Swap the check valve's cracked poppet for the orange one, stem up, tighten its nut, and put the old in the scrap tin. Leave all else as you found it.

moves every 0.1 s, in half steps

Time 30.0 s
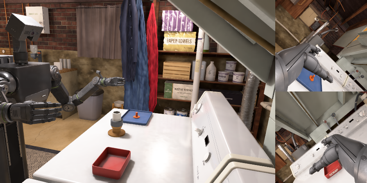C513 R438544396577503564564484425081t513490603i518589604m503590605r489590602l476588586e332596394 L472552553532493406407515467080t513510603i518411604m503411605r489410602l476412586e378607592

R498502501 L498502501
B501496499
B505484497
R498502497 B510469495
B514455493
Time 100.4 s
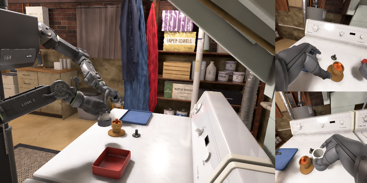C513 R471564442533564569590500456022t512515604i512563605m505538552r492536547l482535543e375554378 L476570486522568430404501471048t513502605i513420606m505463562r491466555l482468550e409518572

R540494586
R550494606
R546504603e561498589
R537518585
R521532553
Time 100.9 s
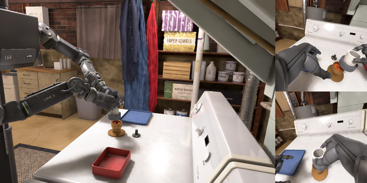C513 R480564460533565569590500457022t512515604i512563605m505538552r492536547l482535543e386555395 L476570487522568430404501471048t513502605i513420606m505463562r491466555l482468550e409518572

R509540522
R500540504
R497534499
R497524499
L497502499
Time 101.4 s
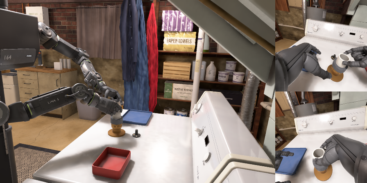C513 R482571464533564569590500456022t512515604i512563605m505538552r492536547l482535543e386556398 L476570486522568430404501471048t513502605i513420606m505463562r491466555l482468550e409518572

R497508499
hold
hold
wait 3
R499502498
hold
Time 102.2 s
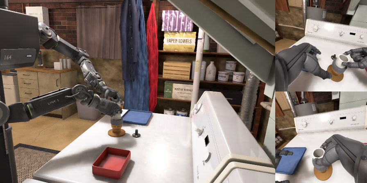C513 R482572464533565569590500456022t512515604i512563605m505538552r492536547l482535543e385556399 L476570486522568430404501471048t513502605i513420606m505463562r491466555l482468550e409518572

hold
R498504497
hold
R496508498
R497510499
R497510499
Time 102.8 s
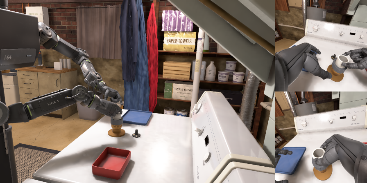C513 R482573464533564569590500456022t512515604i512563605m505538552r492536547l482535543e385556399 L476570486522568430404501471048t513502605i513420606m505463562r491466555l482468550e409518572

R499510498
hold
R499506498
hold
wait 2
Li500499500m500500501
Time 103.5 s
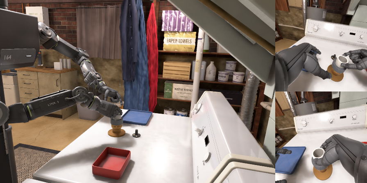C513 R482574464533564569590500456023t513515604i512562605m505538552r492536547l482535543e385556399 L476570486522568430404501471048t513502605i513420606m505463562r491466555l482468550e409518572

Lt500502500i501497500m500499510r500500503l500500501
Lt500505499i503494499m499488529r500499521l501502512
Lt500507499i504493499m498469539r498478543l499492532
Lt500506499m499452531r498455543l495464539
Li502497499m500464514r497447524l493447524
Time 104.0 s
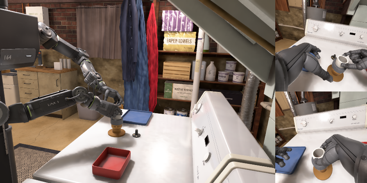C513 R482574464533564569590500456023t513515604i512562605m505538552r492536547l482535543e385556399 L476570486522568430404501471073t513509604i517412605m503435603r489448598l481459583e409518572

Lm500479502r500464504l495459506
Lm500489499r500483498l500480495
Ll500490495
Rt501510498i501491498 L500500493506502501500t500496501i500508501m500504500r500503499l500499500
Rt500499500i500499500 L503496482515506502500m500505500
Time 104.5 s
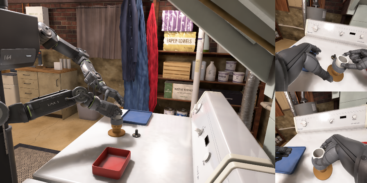C513 R482574464533564569590500456023t513515604i512563605m505538552r492536547l482535543e385556399 L476570486521569431404501471080t513508604i518416605m504414605r489413602l476416588e409518571

Ri500501500 L506494472527508505500t500493501m500505500
Rt500499500i500501500 L508490464532510506500t500494501i500502501m499500500r500504500
Rt500499500i500502500 L507490462535510506500t500489501i500504501m500502500r500502500
Rt500498500i500503500 L507490462538512507500t499500500i500499500
R490500488t500492500i500508500m500499504r500500502l500500502 L507490462538512507500m500501500l500499500
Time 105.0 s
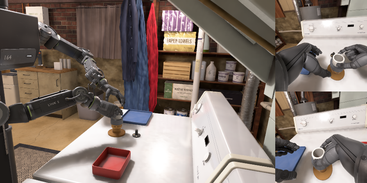C513 R482574464533565569590500456028t513511604i512566605m505538553r492536547l482535543e385556399 L478569480514583447402502478068t512500605i518420606m504418605r489417602l476418589e417518566

R481500467m500500505r500499503l500499503 L507490462538512507500t500505499e558490454
R470512445t500499500i500502500m500500506r500498506l500499505 L508490460536510505500
R465534430m500500505 L508490460536510505500i500499500
R466562434t500506500i500496500m500499505r500499505l501499504 L507492458538510507500t500501500r500499500
R475584452t500505500i500496500e466502469 L508492460538512507500
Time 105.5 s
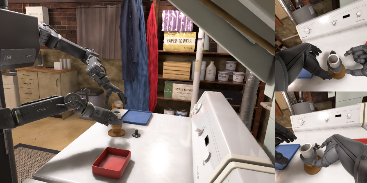C513 R477580453533564569590500456030t513510604i512569606m505536561r492533554l482533549e379557391 L480567473507595469401502486073t512504604i518417605m503418605r489417602l476418589e428517556

R488588481t500505500i500496500m500500502r500500502 L506492461538512507500t500501500i500499500m500499500l500498499
R503576512t499500500i500499500 L507492462536512505500e553480434
R514560534t500509499i501490499m500500499 L507492462536510505500t500501500m500499500e555470430
R519548545t500501500i500497500m500501500 L509494461536510505500e559454425
R516540540500500500500t501509499i501491499m500500499 L508506467531508504500t500497501i500501501m500501500r500502500l500501500e552450432
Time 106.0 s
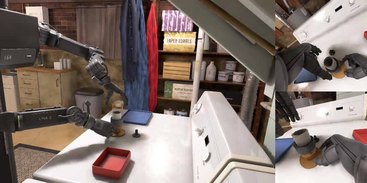C513 R478593455533564569590500457020t513517604i513561605m505537562r492534555l482533550e378558396 L481566467501600491400501494076t512505604i518416605m503417605r489417602l477417589e438513543

R511534529t500498500i500503500m500500501 L503532479521506503500t500488501i500506501m500503500e538456448
R505526516 L501556490t500497500i500503500m501500500r500503500l500501501e521478466
L499572498t500490501i500505500m500503500e508500479
L498574501t500503499i500497499r500503500l500503501e499518484
Ri499501500 L498568501t500497499i500503499m500508500r500506500l500503501e495524489
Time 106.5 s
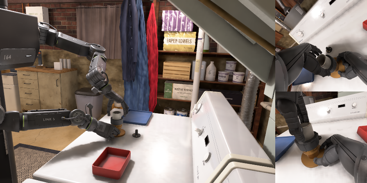C513 R479597459534564569590500457021t514516604i513563605m505536563r492534555l482533550e380558401 L482577465500600500400500496064t512497605i518420606m503421605r489421602l477422590e443510535

Rt498498500 L498552501t500496499i500508499m500505500l500507502e496520490
Rt498498501 Lt500498500i500504500m500505500r500506500
Rt497498501 L498514501t500497500i500505500m500505500r500505500
Lt501487499i500507500m500504499r500505500l500502500
Ri499501501 Lt502472495i500515499m500507499
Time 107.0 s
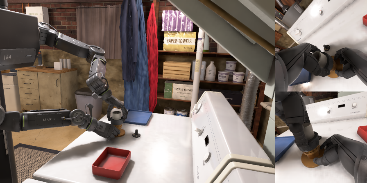C513 R480597459533564569590500457021t514516605i513563605m505536563r492534555l482533550e380558401 L482582465500600500400500496054t513493605i518426605m503426605r489429602l477428592e442512533

Rt496498500 Lt503463490i499520498m500510498l500501500
Ri499502501 Lt502467493i499519499m500510499
L500502500t501472494i499518499m500512499r500503500l500504500
R498510501t496498500 Lt500481497i499513499m500508499
R498516501i499502500 Lt500487499i500510500m501506500
R498518501t495498499 Lt499490499i500508500m501505500
Ri498503499 Lt499493500i500506500m501504500r500501500
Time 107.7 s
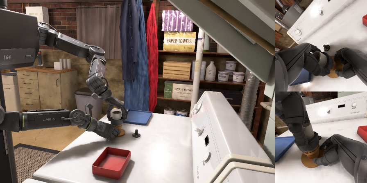C513 R479597459534564569590499457022t514515605i513563606m505536563r492534555l482533550e380558401 L482582465500600500400500496053t513492605i518426605m503426605r489432602l477432592e442512533

R499518503t494498499 Lt499494500m500504500
Lt500490500i499508500m500506500
Lt500483498i499511499m500508499
Rt495499500i498501500 Lt501474496i499516499m500510499r501502500
R497518502t498506500i500495500m500500499r500500499l500500499 Lt501470493i499518498m500511498r501503500
R497520502t499513498i501489498m500500497r500500498l500500498 L503504501500506500500t501473495i499517499
R497524502t499516497i501485497r500500497 L506506501500516500500t500477496i500515499m501510499
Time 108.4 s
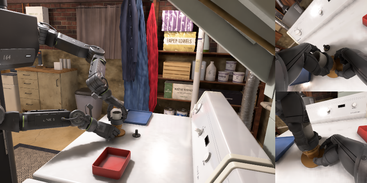C513 R480597459534563569590499457019t516518604i515562605m505537561r492534554l482533549e380558401 L482582465500600500400500497052t513491605i517427605m503426605r490432602l477432592e442512533

R498526504t498512498i500487498m500500497l501500498 L506506501500544500500t500482497i500512499m501507499r500502500
R497528502t497502500i498495500m500500497r500500498l501501498 L504506502500574500500t500485499i500509500m501505500r500501500
R498530501t497500501i498499501r500500498 L503506501498606501500t499487499i499507500e495452553
R498532501t497497501i498501501m500500497r500500498l500500498 L501508502498624501500t500488499i500506500m500504500
R499534503t496496501i498503501r500501499l500500499 L502506503498610501500t500487499i500506500
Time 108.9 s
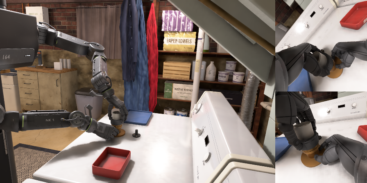C513 R479598459535563570590498457009t517525603i516555604m505537557r492534551l483534546e380558402 L482582465500600501407499538053t512494605i517428605m503427605r489433602l477432592e442507540

R499534503t496495501m500500499 L502506503497584499500t501484499i500507500
Rt495494501i497504501m500500502r500501501l500500501 L504506502498562501500i500508500m501505500e516442492
Ri497505501 L503506501498550501500t501484499
Rt495494501m500500503r500500502l500500502 L502506499499548503500i500509500
Rt495493501 L504506502501544502500e524432456
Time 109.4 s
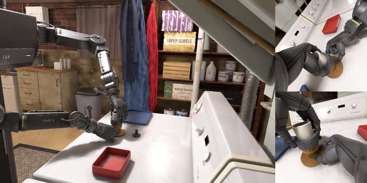C513 R479598459535562570590498457009t518524603i516555604m505537558r492534551l482533546e380558402 L482582465500600500441500581053t512493604i518428605m503427606r489433602l477432592e445496539

Ri497506502m500500502r500500502 L506506501500544500500e516458469
Ri496506502l500500501 L506506501502546499500
Rm500500501 L504506500500550500500t501483498m500506499
Rm500500501r500500501l500500501 L503506501498554501500t500482498m500505499r500502500
L503506501497556502500
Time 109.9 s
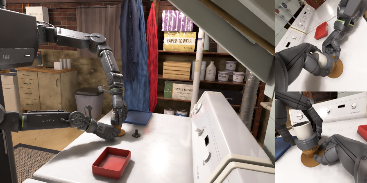C513 R480598459535563570590498457010t518523603i516555604m505537560r492534554l482533548e380558402 L482582465500600501473499596053t513493604i518428605m503428605r489433602l477432592e445498538

Rm500500501 L503506501498556501500t500483499i499508500e489548502
L503506501498576501500
L504506500500604500500t499485499i500507500m501504500
L503506501498614501500t499493500i500503500m500502500r500501500e513538423
L503506501497604502500t499500500i501500500m499500500r500499500
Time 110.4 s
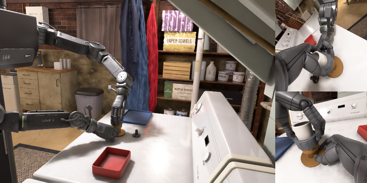C513 R480598459535563570590498457010t518523603i516555604m505536561r492534554l482533549e380558402 L482582465501600501529499596053t514493605i518427605m504427605r489434602l477432592e444508533

L502506499498568504500t500501500i500499500m500499500l500499500
L502504499499530503500t500502500i500498500m500498500r500498500l500498500
L503504501501484502500t499502500i500498500m501497500r500497500l500497500
L503504501500442500500t499503500i500496500m500496500r500495500l500495500e491482557
L504504502502404499500t498504500i500496500m500496500r500490500l500490498
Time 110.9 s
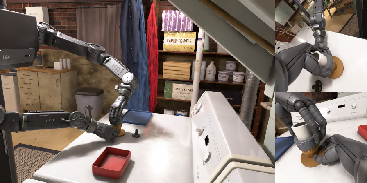C513 R480598459535562570590498457010t518523603i516554604m505536561r492534554l482533549e380558402 L482583465500600501544500590061t514498605i518424605m503424605r489430602l477429592e445510528

L503504501502376499500r500491500e492444581
L503502501497384499500t499501500
L499500498496412500500
L499500498493440500500l500499500
L502502499496456500500e516436488
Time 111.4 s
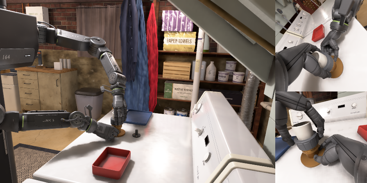C513 R480598459535562570590498457010t518523603i516554604m505536561r492534554l482533549e380558402 L482583465500600501477499597066t513500605i518422605m503421605r489421602l477420590e445499538

L504504500497460499500e523426465
L504504502501464502500e520428461
L501504502499464503500e511454476
L497504499499464503500e496506512
L498506497499442503500
